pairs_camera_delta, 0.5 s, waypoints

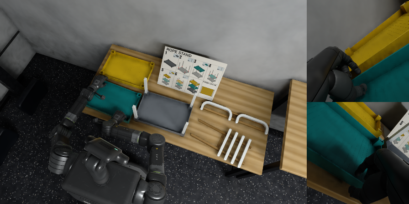R -232 113 1496, 6 29 96, 38 -89 25, 13, tips 15 27 124, 16 67 126, 6 43 74, -10 40 66, -21 39 60. L -350 -151 1611, 20 -7 98, -34 93 13, 12, tips 15 -28 124, 15 -66 126, 6 -44 75, -10 -40 66, -22 -39 60. Base. Camera 1437, 0 -41 -91

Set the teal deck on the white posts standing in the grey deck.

R: position x=+0 y=+1 z=+2 rotation rx=+0.2 ry=-0.5 rz=+0.1 grip=-7 thumb thumb_x=+0 thumb_y=+4 thumb_z=+0 index index_x=+0 index_y=-6 index_z=-1 middle middle_x=+0 middle_y=+0 middle_z=+0 ring ring_x=+0 ring_y=+0 ring_z=-1 little little_x=+0 little_y=+0 little_z=+0 | L: position x=+0 y=+2 z=+1 rotation rx=-0.2 ry=+0.4 rz=-0.3 grip=-8 thumb thumb_x=+0 thumb_y=-4 thumb_z=+1 index index_x=+0 index_y=+7 index_z=+0 middle middle_x=+0 middle_y=+0 middle_z=+0 ring ring_x=+0 ring_y=+0 ring_z=+0 little little_x=+0 little_y=-1 little_z=+1 | base forward=+0 left=+0 turn_left=+0.0
